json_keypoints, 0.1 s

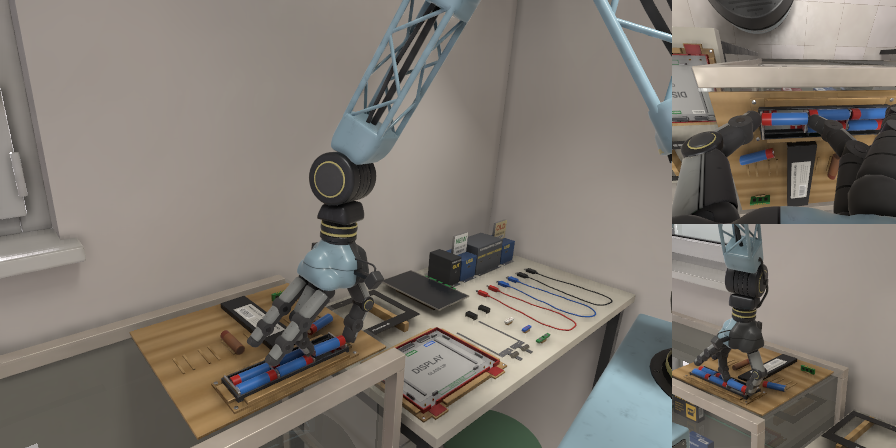R 569 64 45, 1 9 -100, 18 98 9, 63, tips 0 -43 176, 30 126 155, 0 43 178, -30 126 155. Camera 106 544 465, 65 -69 -31, -73 -69 1
{"arm": {"points": [568.3, 53.4, 164.2, 561.9, 23.1, 41.0, 576.6, 104.7, 48.3], "thumb": [0.0, -43.2, 175.9], "index": [30.3, 126.4, 155.3], "middle": [0.0, 43.3, 178.3], "ring": [-30.3, 126.4, 155.3]}}

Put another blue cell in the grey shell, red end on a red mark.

{"arm": {"points": [568.6, 53.7, 163.1, 561.9, 21.9, 39.8, 577.0, 106.3, 47.3], "thumb": [0.0, -45.2, 175.9], "index": [30.3, 125.9, 155.8], "middle": [0.0, 44.7, 178.2], "ring": [-30.3, 125.9, 155.8]}}
